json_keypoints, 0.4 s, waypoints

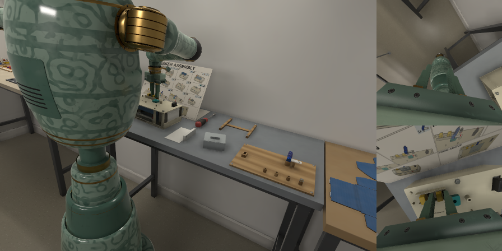R 453 51 975, 0 0 -100, -7 -100 0, 23. L 254 388 1023, 0 0 -100, 61 -79 0, 38. Base. Camera -461 -666 1332, 80 43 -42, 50 -86 7
{"right": {"points": [453.1, 51.2, 1094.7, 454.3, 72.6, 974.7, 451.2, 29.9, 974.7]}, "left": {"points": [254.3, 387.8, 1143.2, 272.0, 364.4, 1023.2, 236.7, 410.6, 1023.1]}, "base": [0.0, 0.0, 0.000]}

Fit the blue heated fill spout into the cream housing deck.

{"right": {"points": [450.2, 41.9, 1110.9, 452.3, 62.9, 990.8, 449.1, 20.2, 990.9]}, "left": {"points": [254.1, 387.6, 1143.3, 271.8, 364.2, 1023.4, 236.5, 410.4, 1023.3]}, "base": [-0.1, 0.2, -0.001]}
